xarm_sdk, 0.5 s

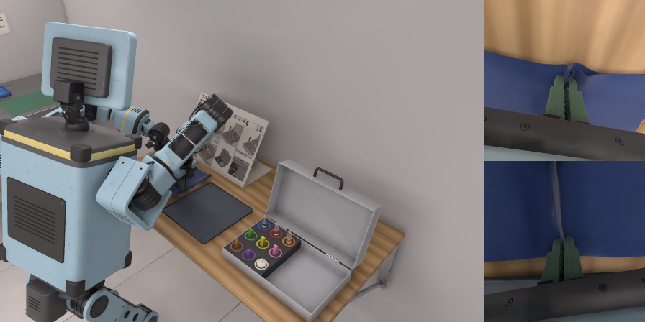R 427 -106 15, 2 14 -99, 99 -15 0, 3. L 456 -2 16, -5 -11 -99, 92 -40 0, 4. Base. Camera -615 -921 1022, 74 38 -56, 46 -89 0
right.set_servo_cartesian([426.6, -106.2, 15.2, -179.9, -7.9, 81.3])
right.set_gripper_position(25)
left.set_servo_cartesian([456.3, -2.4, 15.5, -179.8, 7.3, 66.5])
left.set_gripper_position(31)
base.move(0.0, 0.0, 0.0)

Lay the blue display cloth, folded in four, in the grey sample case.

right.set_servo_cartesian([428.7, -104.8, 65.9, -179.2, -8.0, 81.2])
right.set_gripper_position(0)
left.set_servo_cartesian([456.0, -4.5, 66.5, -179.5, 7.7, 66.6])
left.set_gripper_position(39)
